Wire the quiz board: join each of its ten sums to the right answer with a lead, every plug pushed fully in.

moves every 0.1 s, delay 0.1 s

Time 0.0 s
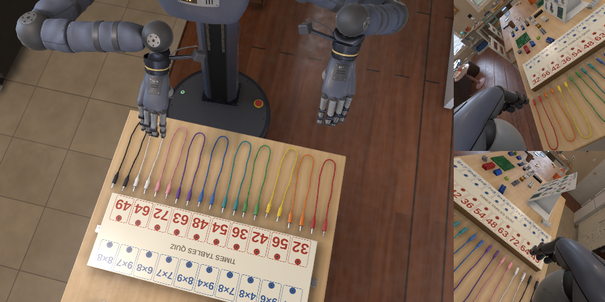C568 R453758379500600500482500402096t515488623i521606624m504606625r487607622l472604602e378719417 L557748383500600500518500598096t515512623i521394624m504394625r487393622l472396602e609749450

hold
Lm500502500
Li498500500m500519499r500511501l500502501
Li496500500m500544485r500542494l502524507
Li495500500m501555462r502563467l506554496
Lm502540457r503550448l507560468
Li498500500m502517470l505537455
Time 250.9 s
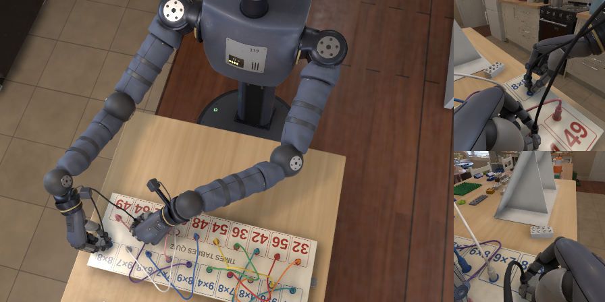C568 R408806303557581486476500403000t514537624i516557625m507544569r490540562l479539555e412794404 L429806318453581535559500581000t515464624i516443625m506457573r490459565l479461559e536788357

R500503500t503516494i503485494m500500497l500500498 L500503501m500500497r500500497
R500506500i502486495m500500497r500501497l500501498 L501506500m500500497l500500498
R501509500t503517494i502484494m500500497l500501498 L501509500i506529485m500500497r500500497l500500498
R501512500t502520493i502480492m500500497 L500512500
R500514500t503523491i504477490m500501498r499501499l500501499 L500515500m500500497r500500497l500499498
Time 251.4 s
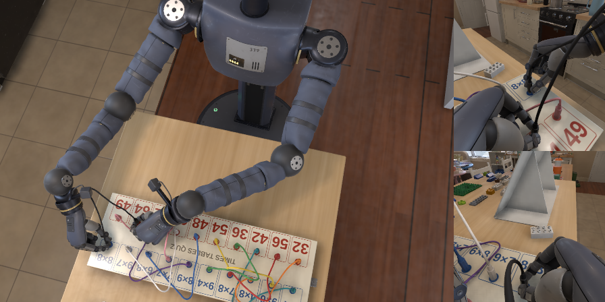C568 R408806303557581485476499403000t516537624i516558626m507544565r490541558l479540552e412794404 L430806318452581534559501581000t515463624i516443625m506456568r490459561l479461555e536789357

R500516499t503526489i505475488 L500517500
R500518499t503528487i506472486r500501499l500501499 L500518500t503470486m500500497r500499497l500499498
R501518499t502531485i506470484r500501499 L500518500
R501517500t502531485i506470485 L499515500
R501513499 L499514500m500499498r499499498l500499499
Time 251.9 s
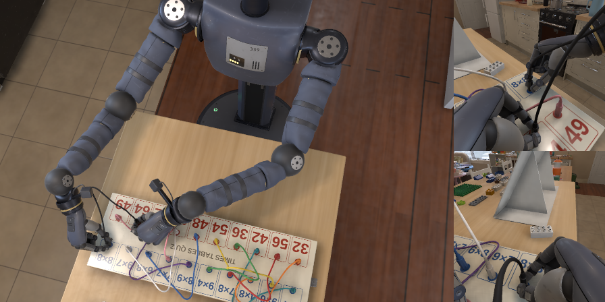C568 R408808303557581484476498403000t517537624i516557625m507545563r490542556l478541551e412795404 L430808318451580534559502581000t516462624i516443625m506456564r490458558l479459552e537790358

R501506499 L499507500
R502500499 L499501500
R502499499 L499500500
hold
hold
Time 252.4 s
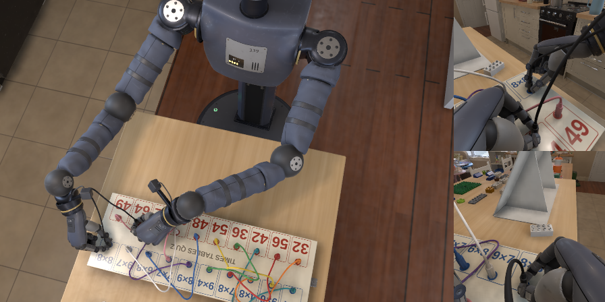C568 R408808303557581485476499403000t516537624i516557625m507545563r490543556l478541551e412795404 L430808318452581535559500581000t515463624i516443625m506455563r490458557l478458551e536789357

hold
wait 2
Rt503527488i505474487 Lr500499499
Rt501512496i502488496 Lt503476489i504523489m500500502r500500501l500500501
Rt500499500i500501500 Lt501493497i501507497m500501505l501502503
Rt500498500i500502500 Lt500508500i499493500m500501509r500501505l501503505
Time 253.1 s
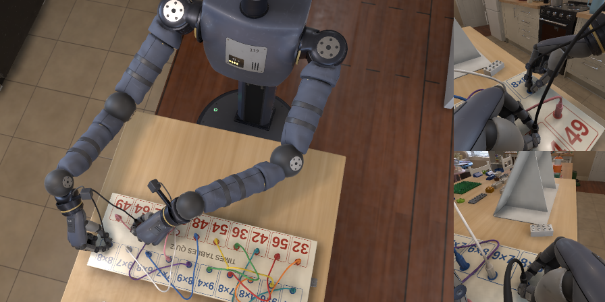C568 R408808303557581486476499403000t516537625i516558626m507545563r490543556l478541551e412795404 L430808318452581535559500581000t515463624i517443625m506455564r490457557l478459552e536789357

R501500500t500497500i500503500 Lt500511500i498490500m500501505r500502508l501502506
Rt500497500i499503500 Lt500512500i498489500r500502508
Rt500491500i499509500m500498503r500500503l500499503 Lt500506500i499492500m500500502r500501507l500500503
Ri500506500m500499503r500499504 Lt500501500i499495500
Rt500495500i500504500m499499507r500497504l501498506
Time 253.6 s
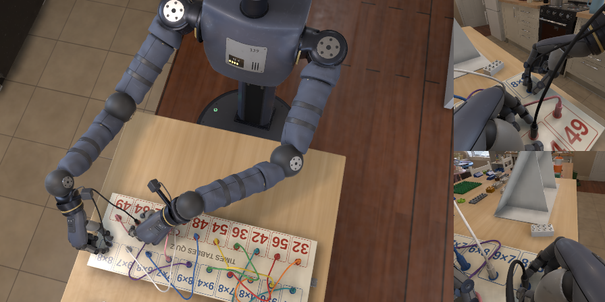C568 R408808303557581486476500403011t516529625i515566626m507544565r490542558l478541552e412795404 L430808318453581535559500581016t515475624i515431625m507456571r490460567l479461559e536789357

Rr500498505l501499503 Lm500500502
Rr500499505l500500502 Li499500501
Rm500500502r500501503l500500502 Lm500500502
Rm500500502r500500502 Li500501500r501501500
Rm500500502r500500502 Li500502500
R500499500m500500502l500500502 L500500500
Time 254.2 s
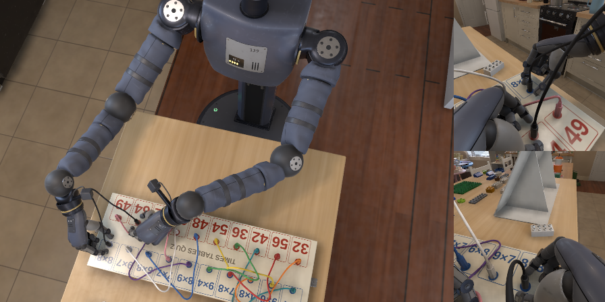C568 R408808303557581486476500403014t515526625i515568626m506543571r490540565l478539558e412795404 L430808318453581535559500581015t515474624i515431626m507457574r490460568l478461559e536789357

R497491502m500500502 L503493499i500502500r500500499
R493480506m500500502 L506484498
R491469515 L510473500
R491463525l501500500 L515465505r499500499
R495462538 L518462515
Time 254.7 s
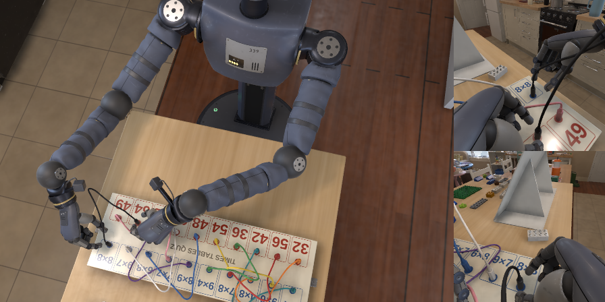C568 R405798307557581486476499403014t515526625i515568626m506543574r490540566l478539559e410793405 L433799318452581535559500581014t515474624i515433626m507457574r491460567l479461559e538787356

R499463550 L520462525e521492491
R504468559 L519465535e522493492
R508474564 L519470543
R511480566501499499500 L517477548
R512484565e477509542 L516483549
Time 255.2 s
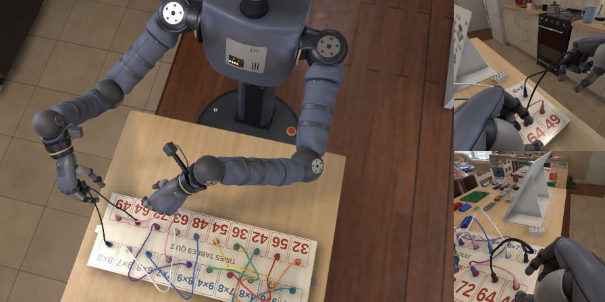C568 R407781337556581485475499403014t515526625i515568626m506543574r490540566l479539559e401800418 L443781335452581534558501581014t515474624i515433626m507457574r490460566l479461559e549784352

R513489559e473502549 L513489546
R513493554e478500546 L511492542
R512497543e483499540 L508497535
R509501531e489500531 L506501526
R505502517 L503502514
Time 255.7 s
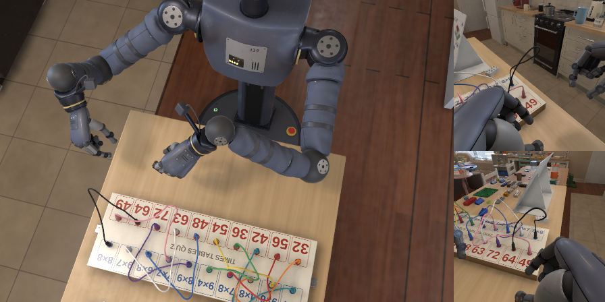C568 R413776365556581485476499403014t515526625i515568626m506543574r490540566l479539559e389802442 L450777357452581534558501581014t515474624i515433626m507457574r490460566l479461559e553785351

R502501506
hold
L500500500
hold
hold
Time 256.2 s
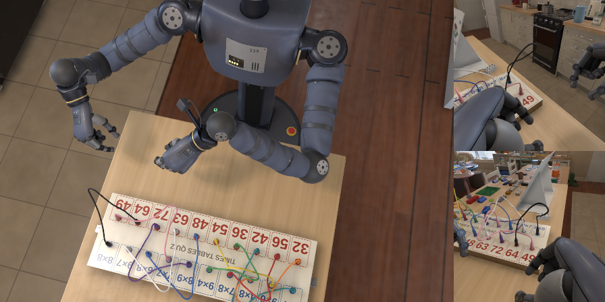C568 R414777368557581486476500403014t515526625i515568626m506543574r490540566l479539559e388803446 L450777359452581534559500581014t515474624i515433626m507457574r490460566l479461559e553786352

hold
L499500501
hold
hold
hold
hold
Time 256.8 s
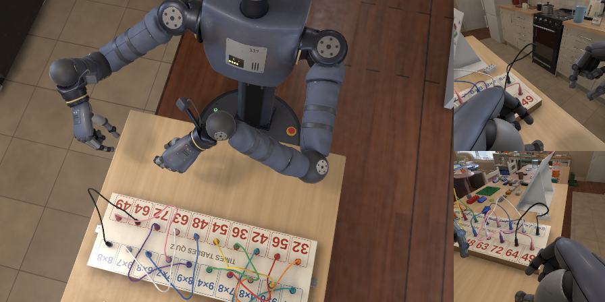C568 R414777368557581486476500403014t515526625i515568626m506543574r490540566l479539559e388803446 L450777359453581535559500581014t515474624i515433626m507457574r490460566l479461559e552786352

hold
hold
hold
hold
hold
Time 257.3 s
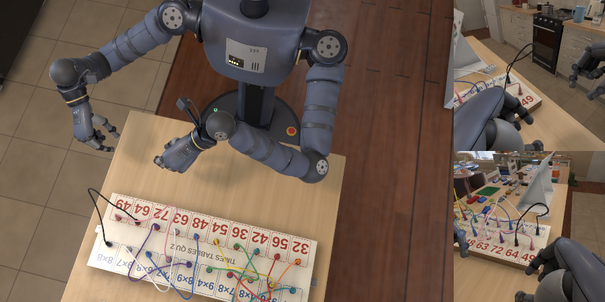C568 R414777368557581486476500403014t515526625i515568626m506543574r490540566l479539559e388803446 L450777359452581535559500581014t515474624i515433626m507457574r490460566l479461559e552786352

hold
hold
hold
hold
hold
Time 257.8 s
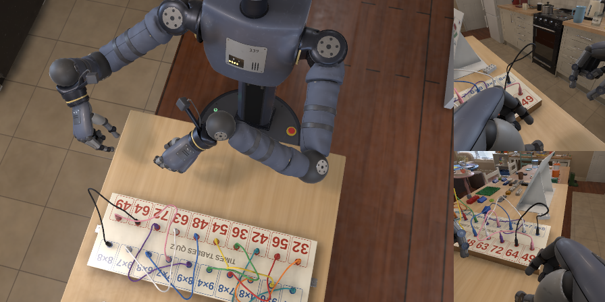C568 R414777368557581486476500403014t515526625i515568626m506543574r490540566l479539559e388803446 L450777359452581535559500581014t515474624i515433626m507457574r490460566l479461559e552786352

done
